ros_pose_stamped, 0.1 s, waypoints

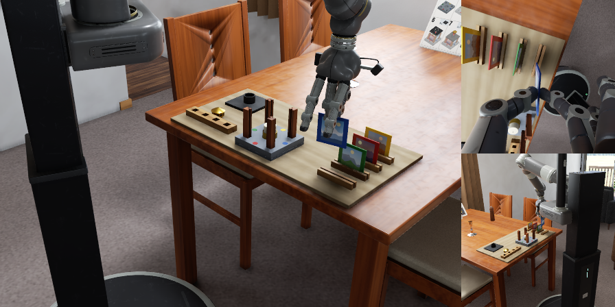R 570 -126 189, -6 -5 -100, -80 -59 8, 0, tips 0 -11 175, 30 105 171, 0 10 178, -30 105 171. Base. Camera -96 -1181 765, 30 82 -49, 94 -35 -1
pose: {position: {x: 0.5696, y: -0.1261, z: 0.1891}, orientation: {x: 0.891, y: -0.451, z: -0.017, w: 0.037}}
gripper: {position: 0.0000}
thumb: {thumb_x: 0.0000, thumb_y: -0.0111, thumb_z: 0.1754}
index: {index_x: 0.0303, index_y: 0.1051, index_z: 0.1714}
middle: {middle_x: 0.0000, middle_y: 0.0095, middle_z: 0.1778}
ring: {ring_x: -0.0303, ring_y: 0.1048, ring_z: 0.1715}
base: {forward: 0.0000, left: 0.0000, turn_left: 0.000}

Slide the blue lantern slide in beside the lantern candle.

pose: {position: {x: 0.5565, y: -0.0821, z: 0.2195}, orientation: {x: 0.954, y: -0.298, z: -0.015, w: 0.042}}
thumb: {thumb_x: 0.0000, thumb_y: -0.0011, thumb_z: 0.1710}
index: {index_x: 0.0303, index_y: 0.0981, index_z: 0.1747}
middle: {middle_x: 0.0000, middle_y: -0.0072, middle_z: 0.1696}
ring: {ring_x: -0.0303, ring_y: 0.0987, ring_z: 0.1747}
base: {forward: -0.0001, left: 0.0000, turn_left: 0.000}
